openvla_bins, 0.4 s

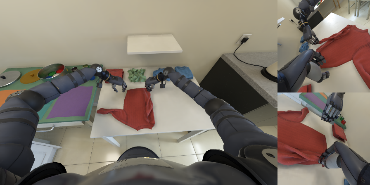R 86 -22 757, 0 60 80, -96 -23 18, 0, tips 20 39 126, 21 56 127, 4 51 125, -13 47 121, -27 49 110. L -141 -14 696, 0 60 80, -99 11 -8, 31, tips 15 -24 124, 21 -70 125, 4 -70 125, -12 -70 122, -28 -72 109. Base. Camera 662, 0 -60 -80

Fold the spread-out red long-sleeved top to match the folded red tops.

101 130 139 127 107 100 0 128 128 128 128 128 128 128 128 128 128 128 128 128 128 128 128 128 128 128 128 128 82 128 128 128 128 128 128 128 128 128 128 128 128 128 128 128 128 128 128
